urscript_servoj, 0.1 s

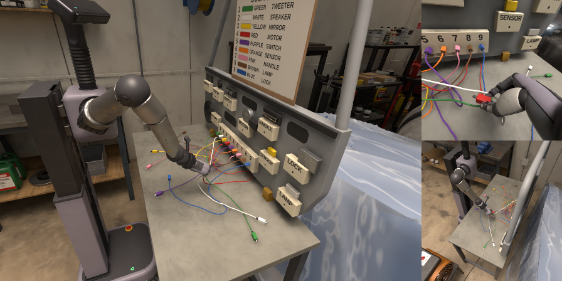R joints 146 45 -13 126 -17 27 28, 458 -257 99, 32 56 -77, 74 -65 -16, 3, tips 12 29 105, 13 50 107, 5 38 53, -9 36 47. Torso joints 806. Base. Camera 177 -981 673, 34 81 -48, 93 -37 3
servoj([2.5412, 0.7785, -0.2351, 2.1987, -0.3042, 0.4697, 0.4911])
rq_move(247)
set_thumb([0.012, 0.029, 0.105])
set_index([0.013, 0.050, 0.107])
set_middle([0.005, 0.038, 0.053])
set_ring([-0.009, 0.036, 0.047])
set_torso([0.806])
set_base([0.000, 0.000, 0.0000])

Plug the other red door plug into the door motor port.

servoj([2.5133, 0.7166, -0.2393, 2.2097, -0.1375, 0.5528, 0.5443])
rq_move(255)
set_thumb([0.013, 0.041, 0.101])
set_index([0.015, 0.037, 0.102])
set_base([0.000, 0.000, -0.0002])
